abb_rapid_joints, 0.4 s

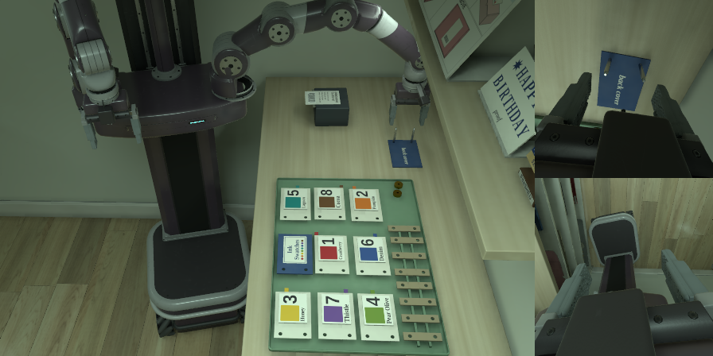R joints -13 -1 1 125 0 55 13, 327 -123 309, 0 0 -100, 0 -100 0, 94. L joints 81 56 11 63 0 51 86, 141 705 96, 0 -1 -100, 22 97 -1, 81. Torso joints 718. Base. Camera 1386 78 1122, -72 11 -69, 17 98 -3
T_ROB_R: MoveAbsJ [-13.5,-1.1,1.4,124.7,0.0,55.0,13.4], vmax, fine, tool0;
T_ROB_R: g_MoveTo 94.0;
T_ROB_L: MoveAbsJ [81.1,55.6,10.6,62.8,0.2,51.5,85.8], vmax, fine, tool0;
T_ROB_L: g_MoveTo 81.0;
Set_torso [718.3];
Set_base [0.0,0.0,0.0];

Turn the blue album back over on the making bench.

T_ROB_L: MoveAbsJ [81.3,58.3,11.1,61.4,0.2,49.6,85.6], vmax, fine, tool0;
Set_base [0.2,-0.2,0.0];
